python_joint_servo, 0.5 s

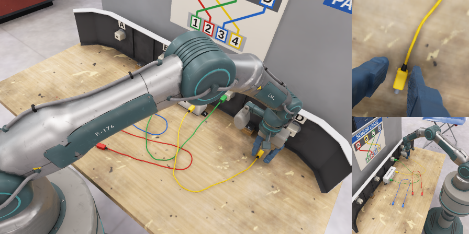R joints 27 66 63 0 50 -25, 659 -327 841, 1 0 -100, 3 100 0, 33. Torso joints 243. Base. Camera 27 -359 1594, 57 35 -75, 60 -80 9
arm.servo_j([0.479, 1.153, 1.099, -0.002, 0.878, -0.444])
arm.gripper.move(0.033)
torso.move(0.243)
base.move(0.000, 0.000, 0.000)

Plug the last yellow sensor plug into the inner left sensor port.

arm.servo_j([0.483, 1.171, 1.085, -0.002, 0.874, -0.448])
